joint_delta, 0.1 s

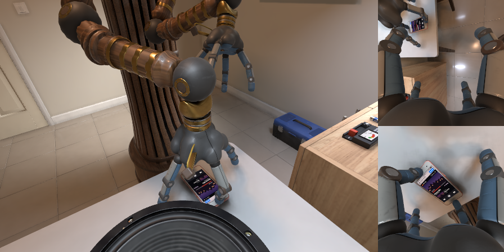R joints 23 54 -67 51 50 -83 -160, 825 -218 27, -1 1 -100, -100 -5 1, 114, tips 0 -70 178, 119 0 176, 1 63 178, -116 0 177. L joints -84 37 88 118 -9 -101 25, 622 -17 176, 33 -42 -85, -79 -62 0, 195, tips 0 110 179, 110 0 179, 0 -110 179, -110 0 179. Torso joints 414. Camera 1152 -404 460, -74 37 -56, 50 86 -8

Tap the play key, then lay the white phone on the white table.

R496500501492501504497485t500529494i500500500m500457485r500500500 Li500500500
